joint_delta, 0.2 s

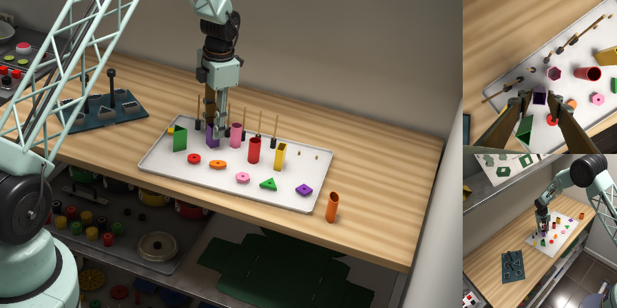R joints 6 44 99 0 36 33, 829 -89 923, 0 0 -100, -62 -78 0, 44. Torso joints 151. Base. Camera -692 -732 1987, 76 29 -57, 40 -91 7

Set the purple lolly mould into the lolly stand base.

R500500500500500500460 B500500500
